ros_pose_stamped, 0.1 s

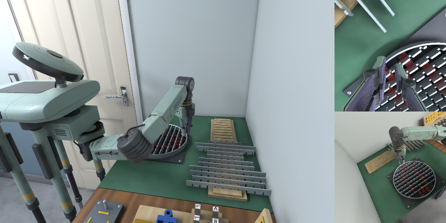R 651 163 956, -2 0 -100, -65 -76 1, 15. Base. Camera 786 -651 1444, -24 88 -41, 97 23 -7
pose: {position: {x: 0.6507, y: 0.1628, z: 0.9562}, orientation: {x: 0.938, y: -0.347, z: -0.007, w: 0.002}}
gripper: {position: 0.0151}
base: {forward: 0.0000, left: 0.0000, turn_left: 0.000}

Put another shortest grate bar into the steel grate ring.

pose: {position: {x: 0.7105, y: 0.1633, z: 0.9559}, orientation: {x: 0.970, y: -0.243, z: -0.002, w: 0.000}}
gripper: {position: 0.0150}
